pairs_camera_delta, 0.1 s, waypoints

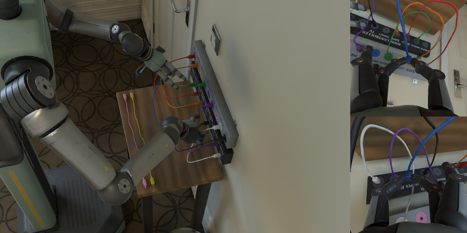R 95 77 1690, 45 17 87, -38 -85 36, 7, tips 0 -14 144, 23 77 145, 0 10 146, -23 77 145. L -17 -184 1707, 59 34 74, -43 -64 64, 6, tips 0 13 144, 23 -81 144, 0 -11 146, -23 -78 145. Base. Camera 1551, 4 -58 -82

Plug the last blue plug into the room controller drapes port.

R: position x=+25 y=+7 z=+19 rotation rx=+0.0 ry=+0.5 rz=+0.9 grip=-7 thumb thumb_x=+0 thumb_y=+15 thumb_z=-6 index index_x=+0 index_y=+0 index_z=+0 middle middle_x=+0 middle_y=-22 middle_z=-11 ring ring_x=+0 ring_y=+0 ring_z=+0 | L: position x=+1 y=+0 z=+1 rotation rx=+0.0 ry=-0.1 rz=+0.0 grip=-6 thumb thumb_x=+0 thumb_y=-31 thumb_z=-19 index index_x=+0 index_y=+0 index_z=+0 middle middle_x=+0 middle_y=+45 middle_z=-35 ring ring_x=+0 ring_y=+0 ring_z=+0 | base forward=+0 left=+0 turn_left=+0.0
